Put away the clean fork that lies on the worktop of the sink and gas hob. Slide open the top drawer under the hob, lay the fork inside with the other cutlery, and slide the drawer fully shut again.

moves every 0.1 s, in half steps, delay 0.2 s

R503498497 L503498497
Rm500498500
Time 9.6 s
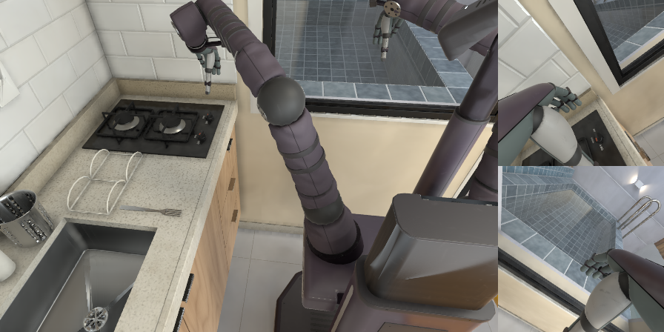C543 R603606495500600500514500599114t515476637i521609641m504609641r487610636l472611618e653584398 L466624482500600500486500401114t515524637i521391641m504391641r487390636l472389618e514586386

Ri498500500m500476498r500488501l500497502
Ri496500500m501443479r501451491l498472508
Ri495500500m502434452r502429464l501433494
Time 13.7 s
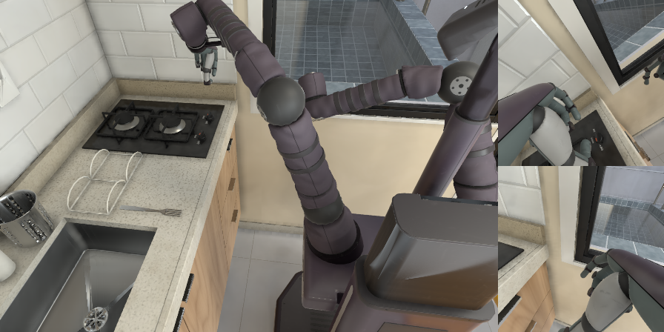C543 R511669486449586507514500599062t515488639i515595641m506535580r491532570l478532563e619594414 L466625482500600500486500401020t515484622i515432623m507465579r491468570l478468563e514585386

R391580486504500520500
R396574487504500520500
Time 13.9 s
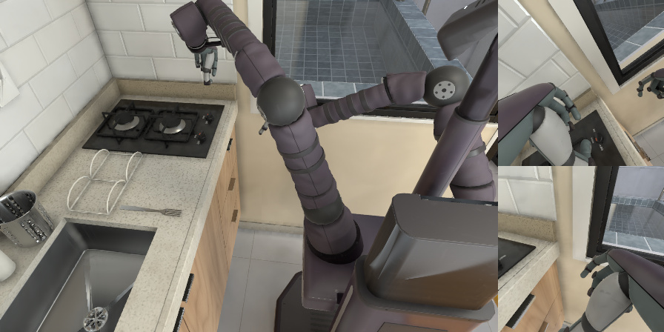C543 R504674486445583508514500599062t515488639i515595641m506535580r491532570l478532563e611598415 L466625482500600500486500401020t515484622i515432623m507465580r491468570l478468563e514585386

R414560490503500516500
R437544492501500514500
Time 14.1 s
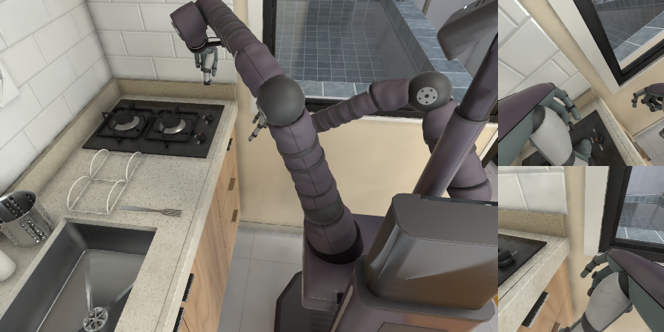C543 R495681485441580508514500599062t515488639i515595641m506535580r491532570l478532563e604602417 L466625482500600500486500401020t515484622i515432623m507465580r491468570l478468563e514585386

R462526495
hold
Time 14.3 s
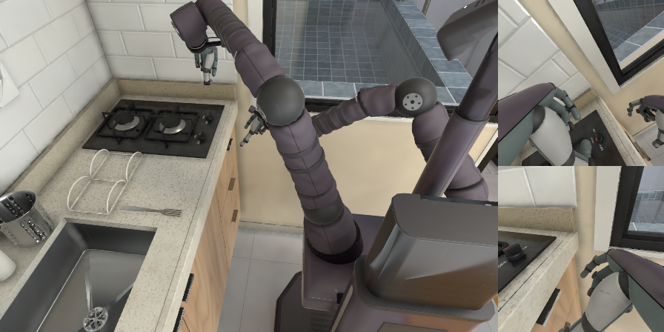C543 R488686484438578509514500599062t515488639i515595641m506535580r491532570l478532563e600606418 L466625482500600500486500401020t515484622i515432623m507465580r491468570l478468563e514585386

hold
hold
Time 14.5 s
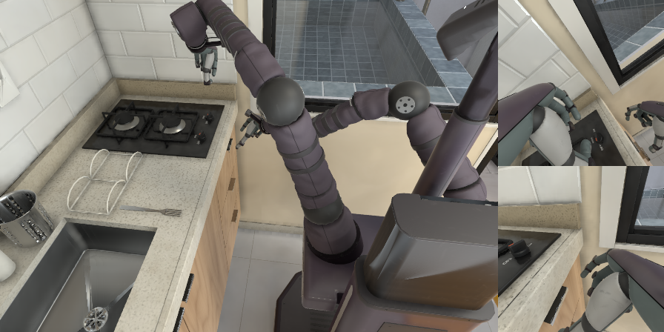C543 R486687484437577509514500599062t515488639i515595641m506535580r491532570l478532563e598608419 L466625482500600500486500401020t515484622i515432623m507465580r491468570l478468563e514585386

hold
hold
hold
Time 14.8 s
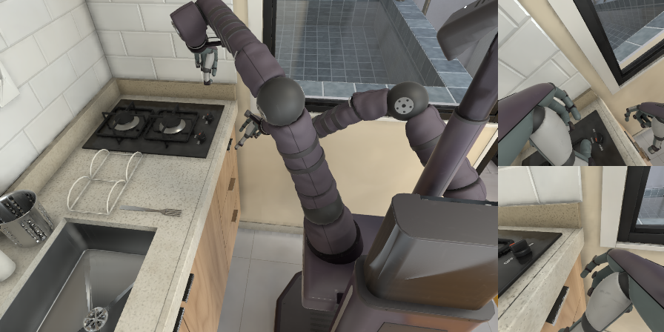C543 R486687484436577509514500599062t515488639i515595641m506535580r491532570l478532563e598608419 L466625482500600500486500401020t515484622i515432623m507465580r491468570l478468563e514585386

R502496496 L502496496
L503494495
hold
R503496497
hold
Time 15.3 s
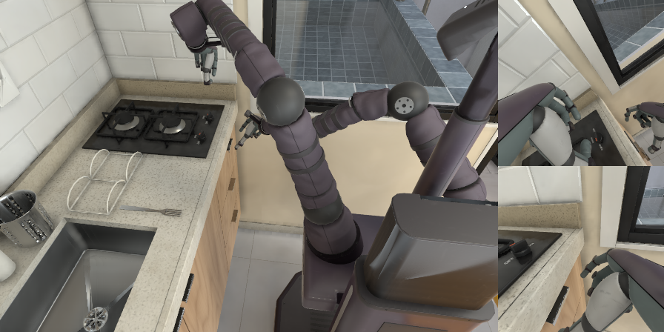C543 R486686484436577509514500599062t515488639i515595641m506535580r491532570l478532563e598608419 L466624482500600500486500401020t515484622i515432623m507465580r491468570l478468563e515585386

hold
hold
R494504499t500502500i500499500
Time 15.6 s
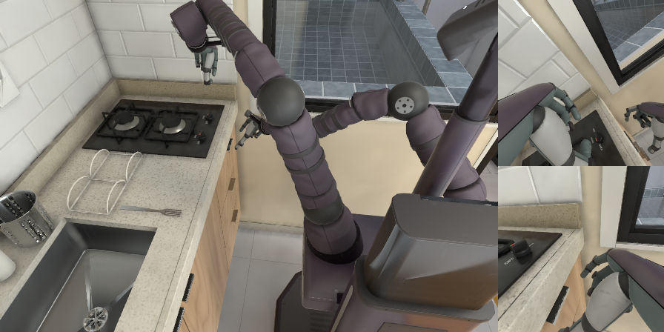C543 R486686484436577509514500599062t515488639i515595641m506535580r491532570l478532563e598608419 L466624482500600500486500401020t515484622i515432623m507465580r491468570l478468563e515585386

R486510499t500507501i500494500m500500499r500500499l500500499
R474522500t500503500i500497500m501500500r501500500l501500500
R467530501t500508501i500493500m500500499r500500499l500500499
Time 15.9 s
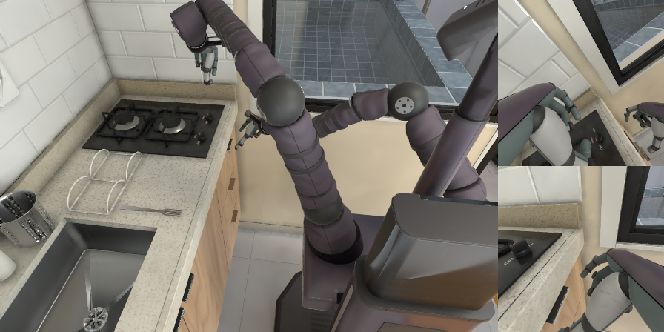C543 R485687484436577509514500599056t515492640i515592641m506535580r491532570l478532562e598608419 L466624482500600500486500401020t515484622i515432623m507465580r491468570l478468563e515585386

R461534503t500498500i500501500m500500501r500500501l500500501
R460534502m499500500
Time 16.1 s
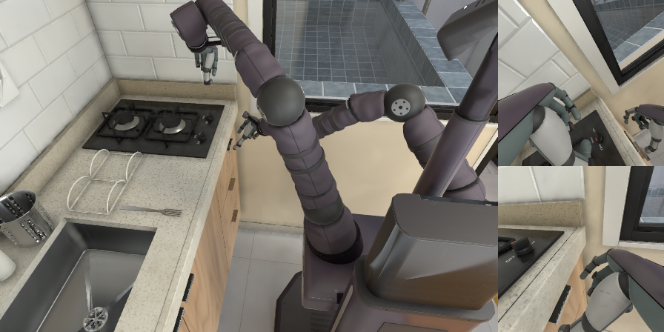C543 R483689484436577509514500599054t515494640i515591641m507535580r491532570l478532562e595611420 L466624482500600500486500401020t515484622i515432623m507465580r491468570l478468563e515585386

R464530501
R472524500t500504499i500494499
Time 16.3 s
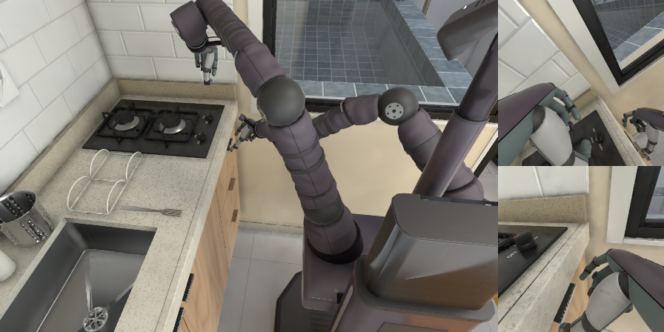C543 R479692485437577509514500599055t515493640i515591641m506535580r491532570l478532563e592614420 L466624482500600500486500401020t515484622i515432623m507465580r491468570l478468563e515585386

R483516501t500509496i500488492m501500500
Rt500511492i500488489 L502498496t500496500i500505500
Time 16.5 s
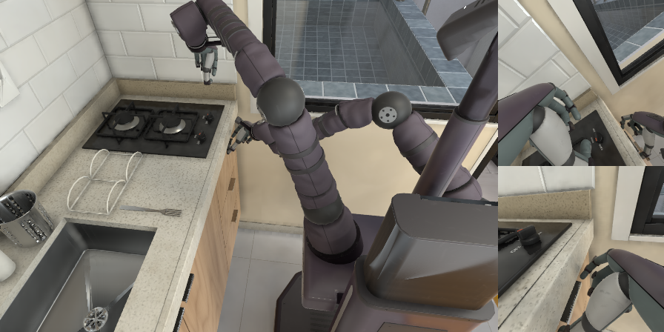C543 R477695485437577509514500599055t515493640i515590641m506535580r491532571l478532563e590617421 L466624482500600500486500401020t515484622i515432623m507465580r491468570l478468563e515585386

Rt500509492i500496497 L499502486
Rt501510502i501490503m500500498r500500498l500500498 L492508471t501496500i501505500
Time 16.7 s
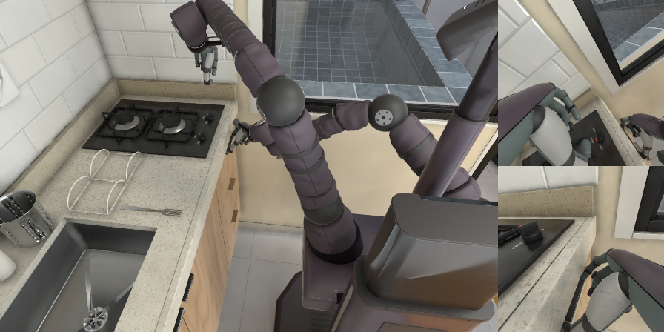C543 R475696485437577509514500599046t515499636i515584634m507535580r491532571l478532563e588618421 L466624482500600500486500401019t515483622i515433623m507465580r491468570l478468563e515585386

Rt501516506i502479502m500500496r500500496l500500497 L481516438i501503500
Rt501518506i502477498m500500496l500500497 L469526412i500502500
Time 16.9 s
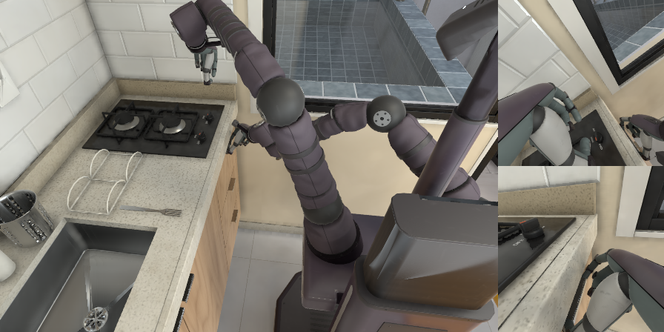C543 R475697484437577509514500599043t515501634i515583635m507535579r491532570l478532563e588619421 L466625480500600500486500401014t515480622i516437623m507465580r491468570l478468563e515585385

Rt502524501i502476495m500500496r500500496l500500497 L459534386t500498500
Rt502527499i502477494m500500496r500501496l500501497 L454538372t500500499i500502499
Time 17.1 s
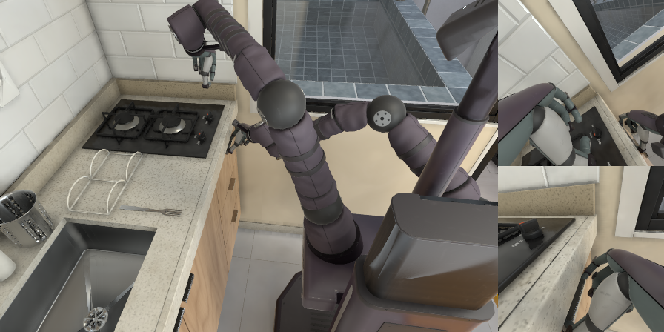C543 R475696485436577509514500599041t515501639i515579637m507535576r491532567l478532560e588619421 L463627473500600500486500401012t516479622i516439623m507465580r491468570l478468563e515585381

Rt502529498i502476491m500500496l500501497 L451542364t500496499i501506498m500500498r500500497l500499498
R504492499t502527498m500500496r500501497l500501497 L452542363500502500500t500499500i500501500m500499500r500500499l500500499
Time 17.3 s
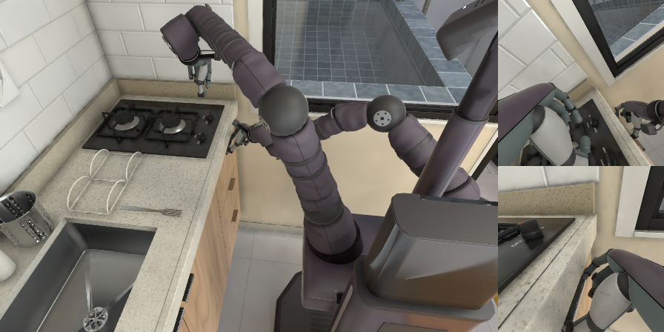C543 R475697485436577508514501599039t515503640i515578637m507535574r491532565l478532558e588619421 L460630465500600500486500401011t516478621i516439622m507465580r491468570l478468563e516586375

R516492497m500500496r500501497l500501497 L451544362t500496500i500503499m500500498r500500498l500500498
R530490496 L451542362t500501501i500497501m500500502r500500502l500500501
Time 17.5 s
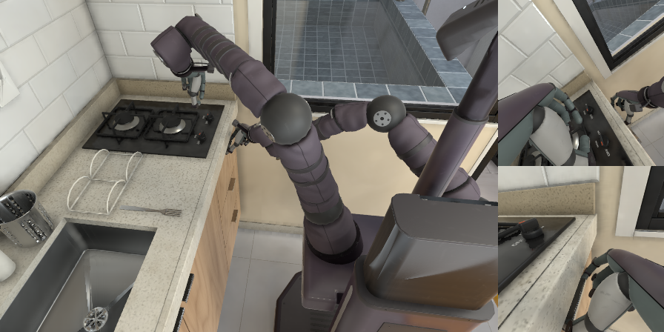C543 R475697485436577508514501599038t515504640i515578636m507535571r491533563l478533556e588619421 L456633454500600500486500401007t516476621i516442622m507465578r491468568l478468561e517586369

R552490494m500501497r500501497l500501497 L451542362i500498501
R576490492 L453542360
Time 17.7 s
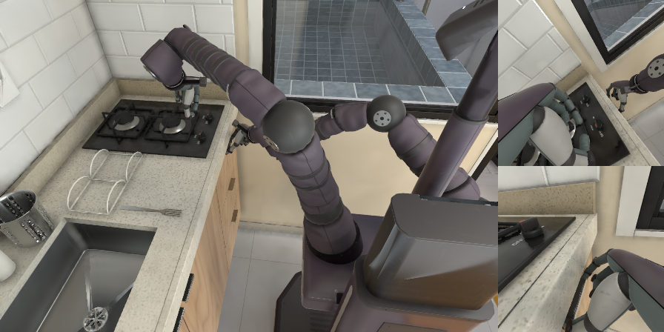C543 R476697484436577508513501599038t516505640i516579636m507535569r491534561l478534555e589618421 L451637444500600500485500401006t516475621i516442622m507465578r491468569l478468561e517587364

R605490489e579448518 L453542360
R625490485m500502498r500502498l499502499e610454542 L453542360
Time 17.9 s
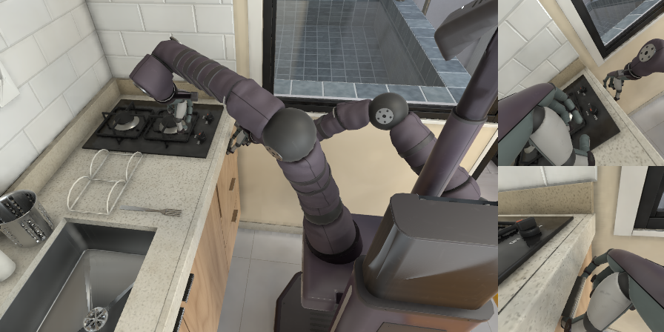C543 R479697484436577508513501599038t517505640i516579636m507536567r491534559l478534553e592615421 L447641433500600500485500401009t516477622i516440623m507465580r491468570l478468562e518588359

R637490484e637470566 L450544363
R644490483e655484575 L451544364
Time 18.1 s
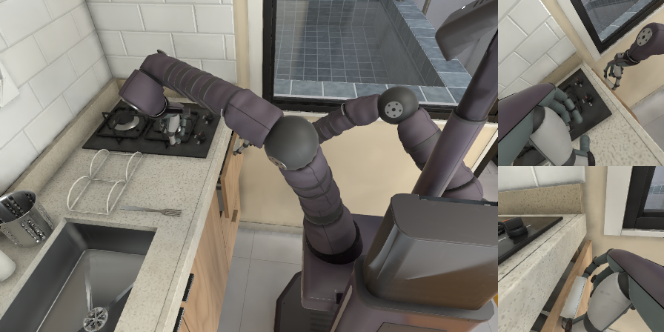C543 R489697483436577508514501599038t515504640i515579636m507537567r491535558l478535552e599611424 L443644422500600500485500401009t516477622i516440623m507465580r491468570l478468562e518590356

R648490482e659492568 L451544364500502500500
R650490481e658496554 L452546366
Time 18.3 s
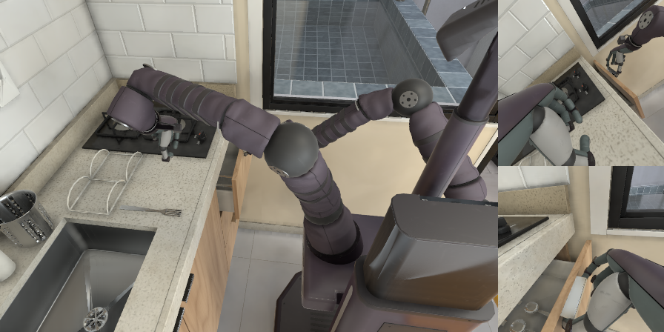C543 R502697481436577508514501599039t515504640i515578636m507538565r491536557l477536552e611610430 L438649408500600500485500401009t516477622i516439623m507465580r491468570l478468562e517592353

R651490479e655500538 L457552378
R650490481e658506528 L465562397
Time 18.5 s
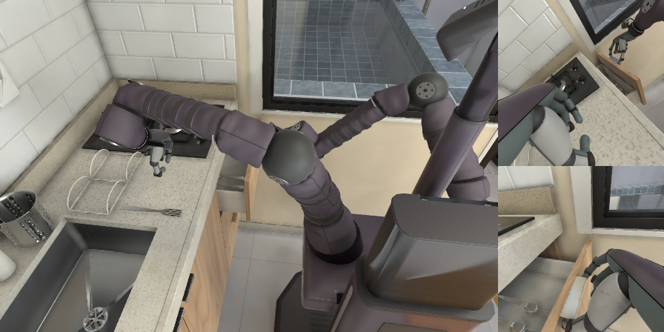C543 R511697480436577508514501599039t515504640i515578636m507538565r491536557l477536552e623609435 L435651400500600501485501401009t516477622i516439623m507465580r491468570l478468562e515594349

R644490480e651514521 L476572429498500501500
R631490483e641520514 L486580457
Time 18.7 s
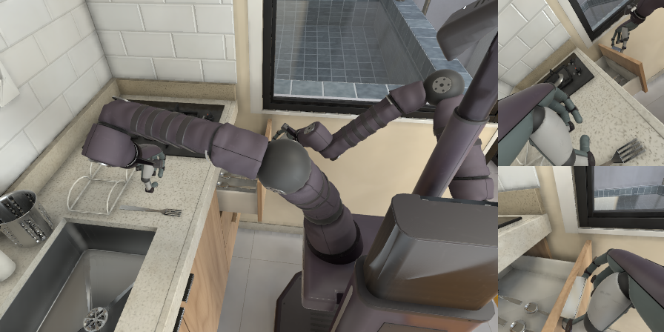C543 R525697477436577508514501599039t515504640i515578636m507538565r491536557l477536552e636610438 L431658389501600501484501401009t516477622i516439623m507465580r491468570l478468562e512596346

R604490488e617524510 L495574481
R573490492e587526509 L499560493
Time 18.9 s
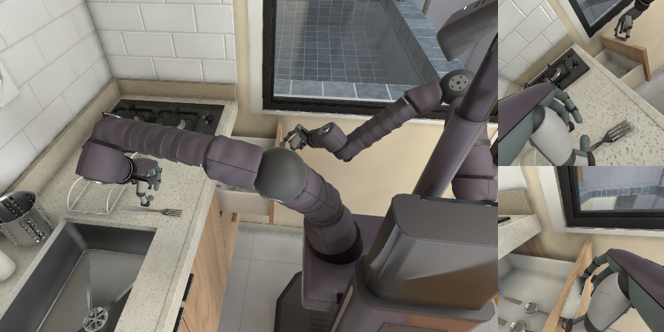C543 R533697476436577508514501599039t515504640i515578636m507538565r491536557l477536552e647612440 L430662386501600501484501401009t516477622i516439623m507465580r491468570l478468562e511598344

R543490496e553518505 L500536497
L502516499
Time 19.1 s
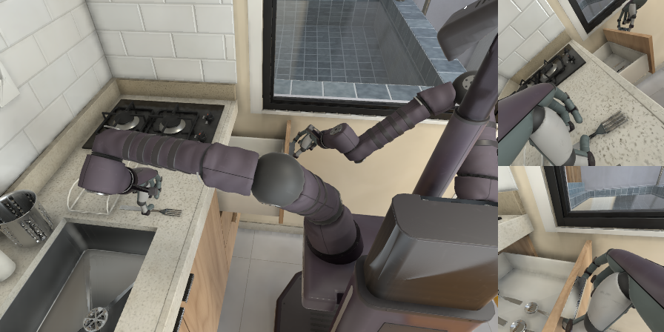C543 R540697475436577508514501599039t514504640i514578636m507538565r491536557l477536552e655614441 L430669385501600500484500401009t516477622i516439623m507465580r491468570l478468562e510599343

hold
hold
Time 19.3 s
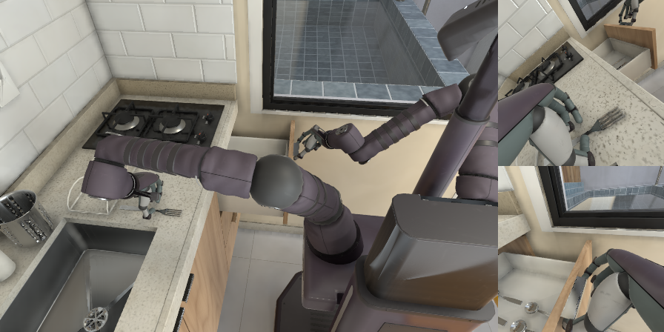C543 R542697475436577508514501599039t514504640i515578635m507538565r491536557l477536552e658615441 L429670386500600500484500401009t516477622i516439623m507465580r491468570l478468562e509600343

R506490501
Rt504526497i503478493
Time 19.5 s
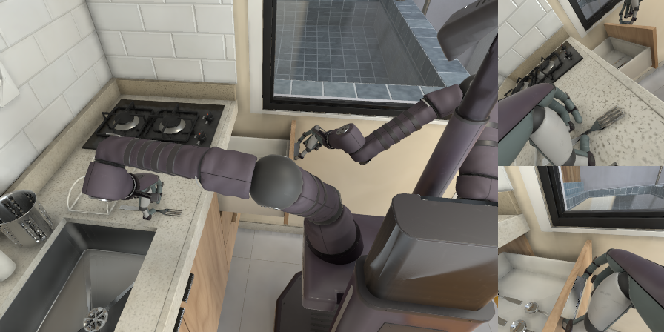C543 R542697475436577508514501599039t514504640i515578635m507538565r491536557l477536552e658616441 L429671385500600500484500401009t516477622i516439623m507465580r491468570l478468562e510600343

hold
hold
L503498500
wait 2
L500498500
L494500499
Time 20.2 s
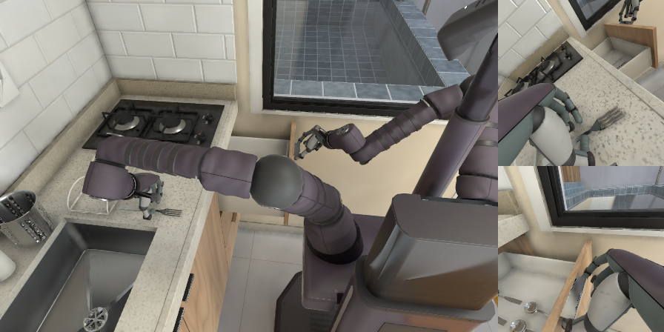C543 R542697475436577508514501599038t515504639i515578635m507538565r491536557l477536552e659616441 L430671386500600500484500401009t516477622i516439623m507465580r491468570l478468562e510600343

L492502499500498500500
L489504499
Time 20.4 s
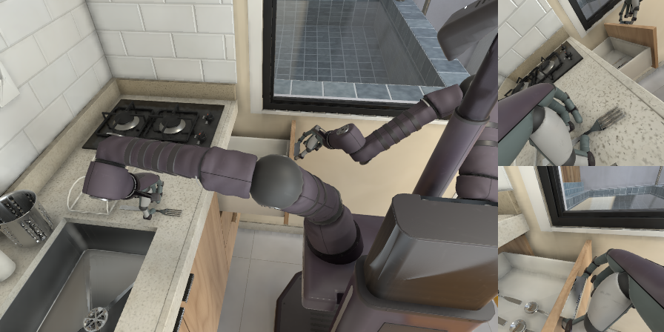C543 R542697475436577508514501599039t515504639i515578635m507538565r491536557l477536552e659616441 L429671386500600500484500401009t516477622i516439623m507465580r491468570l478468562e509600343

L489506499
L489506499
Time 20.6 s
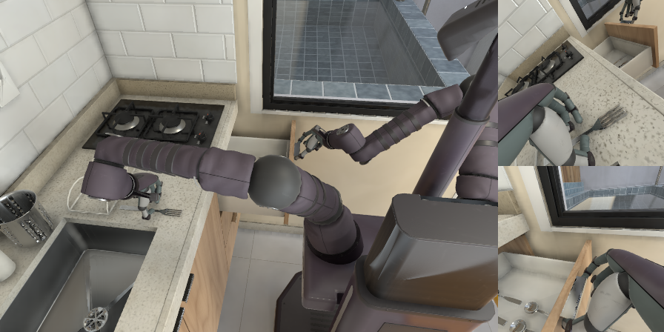C543 R542697475436577508514501599038t515504639i515578635m507538565r491536557l477536552e659616441 L428671386500600500485500401009t516477622i516439623m507465580r491468570l478468562e508600343

L490508498
L495510497
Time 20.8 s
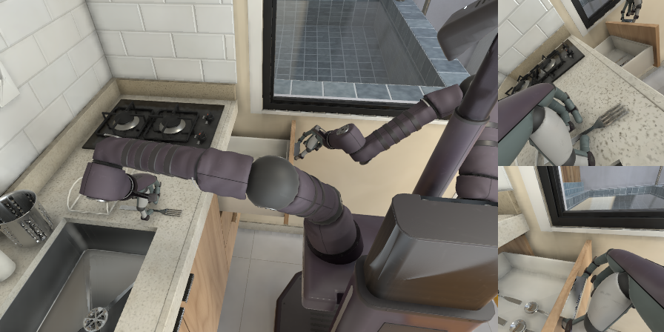C543 R542697475436577508514501599038t515504639i515578635m507538565r491536557l477536552e659616441 L427672386500600500485500401009t516477622i516439623m507465580r491468570l478468562e507601343

L499512498
L500512500
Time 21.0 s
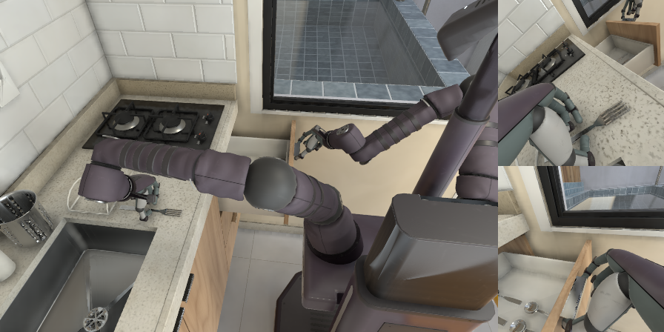C543 R542697475436577508514501599038t515504639i515578635m507538565r491536557l477536552e659616441 L426673386500600500485500401009t516477622i516439623m507465580r491468570l478468562e507601343

L502512499
L502512499
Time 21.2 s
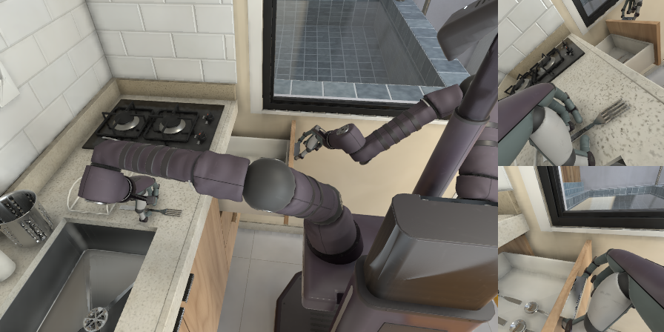C543 R542697475436577508514501599038t515504639i515578635m507538565r491536557l477536552e659616441 L426674386500600500485500401009t516477622i516439623m507465580r491468570l478468562e506602343

R502498499500500500500 L502498499
hold
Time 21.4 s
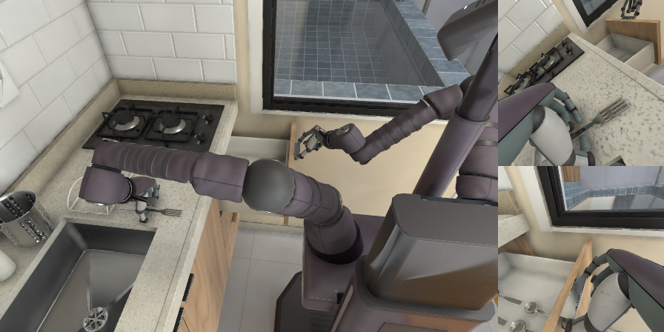C543 R542697475436577508514501599038t515504639i515578635m507538565r491536557l477536552e659616441 L426674386500600500485500401009t516477621i516440622m507465580r491468570l478468562e506602343

hold
Li499500500
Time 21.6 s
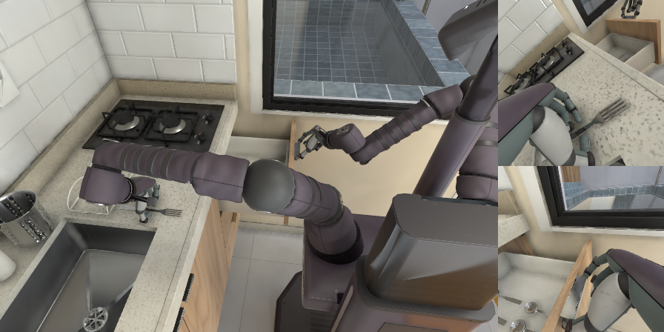C543 R542698475436577508514502599036t516506639i516576635m507538565r491536557l477536552e658616442 L426674386500600500485500401009t516477622i516440622m507465580r491468570l478468562e506602343

hold
Lt500499500
Lt500497500i500502501
Lt500495500i500505500
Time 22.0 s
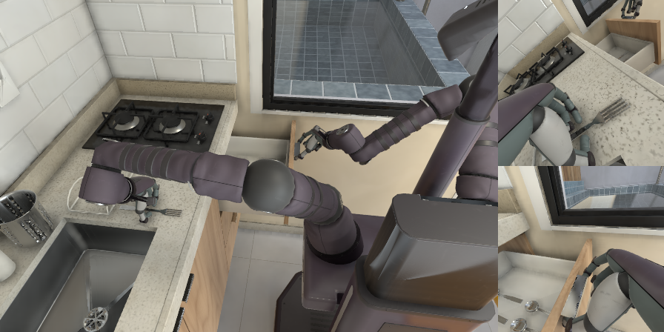C543 R542698475436577507513502599035t516507639i516576634m507538565r491536557l477536552e658616442 L426674386500600500485500401009t516477622i516440623m507465580r491468570l478468562e506602343

hold
L503500497i501505500
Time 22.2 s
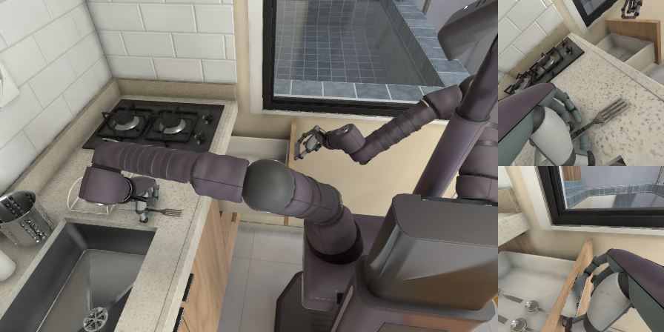C543 R542698475436577507513502599035t516507639i516576634m507538565r491536557l477536552e658616442 L426674386500600500485500401006t516474622i516441623m507465580r491468570l478468562e506602343

Li501505500
Lt501499500i501505500
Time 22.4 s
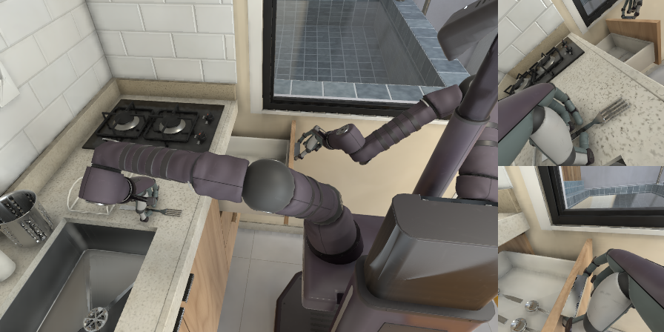C543 R542698475436577507513502599035t516507639i516576634m507538565r491536557l477536552e658616442 L426674386500600500485500401002t516472622i517445623m507465580r491468570l478468562e506602343

Lt500498500i500505500
Rt504523498i501480495 Lt501497500i500505500
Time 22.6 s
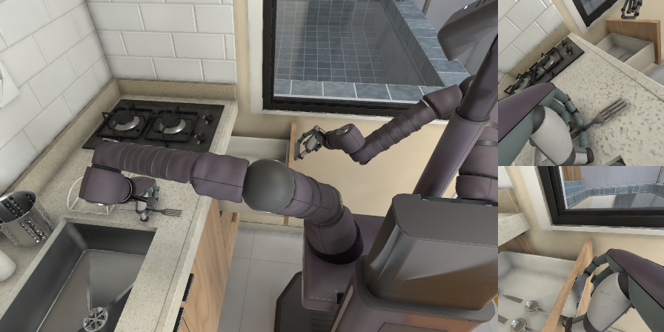C543 R542698475436577507513502599035t516507639i516576634m507538565r491536557l477536552e658616442 L426674386500600500485500401000t516471622i517447623m507465580r491468570l478468562e506602343

Lt500496500i500505500
Lt500499500i500502500
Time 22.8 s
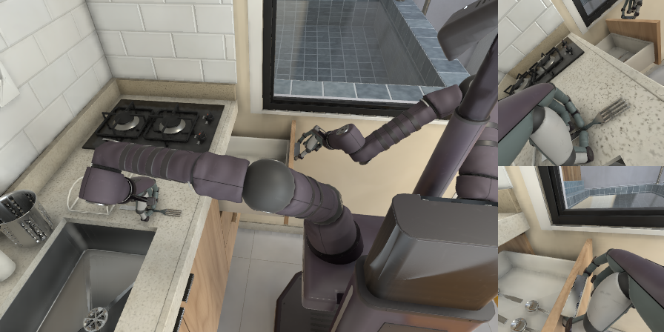C543 R542698475437577507513502599035t516507639i516576635m507538565r491536557l477536552e658616442 L426674386500600500485500401000t517470622i517450623m507465580r491468570l478468562e506602343

Lt500499499i500502499m500500499r500500499
Lt500497498i501504497m500500497r500500497l500500497
Lm500500496r500500496
Lt501495498i501506497m500500496r500500496l500500497
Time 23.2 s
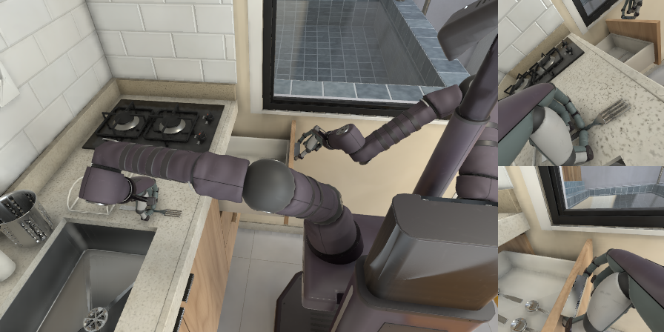C543 R542698475437577507513502599035t516507639i516576635m507538565r491536557l477536552e658616442 L426674386500600500485500401000t517470622i517450623m507465579r491468570l478468562e506602343

Lt501494498m500500496r500499496l500499497
Li501507497m500500496r500499496l500499497
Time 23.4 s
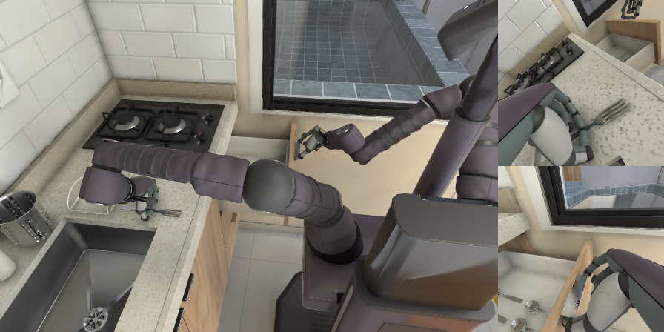C543 R542698475437577507513502599035t516507639i516576635m507538565r491536557l477536552e658616442 L426674386500600500485500401000t517470622i517450623m507465576r491468567l478468560e506602343

Lm500500496r500499497l500499497
Lt500493498m500500496r500499497l500499497
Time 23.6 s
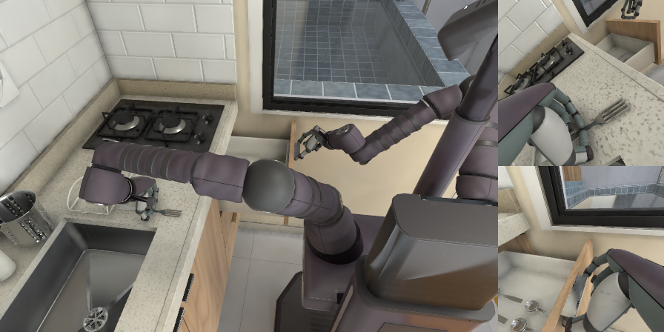C543 R542698475437577507513502599035t516507639i516576635m507538565r491536557l477536552e658616442 L426674386500600500485500401000t517470622i517450623m507465574r491467564l478467558e506602343

hold
L502494499m500499497r500499497l500499497
